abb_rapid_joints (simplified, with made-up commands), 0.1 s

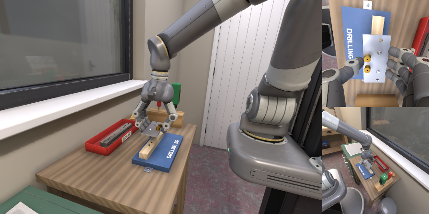R joints -93 35 -98 130 23 71 -51, 434 76 949, 5 1 -100, 100 5 5, 50, tips 0 -37 175, 30 36 178, 0 36 178, -30 36 178. Torso joints 675. Camera 242 616 1200, 29 -91 -29, -95 -32 5
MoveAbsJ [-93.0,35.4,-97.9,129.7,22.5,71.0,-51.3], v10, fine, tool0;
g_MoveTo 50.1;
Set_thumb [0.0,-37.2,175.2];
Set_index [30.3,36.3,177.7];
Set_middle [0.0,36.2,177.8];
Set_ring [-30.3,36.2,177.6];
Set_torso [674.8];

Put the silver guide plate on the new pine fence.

MoveAbsJ [-93.0,36.7,-97.7,131.7,24.9,69.2,-50.0], v150, fine, tool0;
g_MoveTo 35.1;
Set_thumb [0.0,-15.1,169.1];
Set_index [30.3,23.6,174.9];
Set_middle [0.0,22.8,175.0];
Set_ring [-30.3,22.8,174.9];
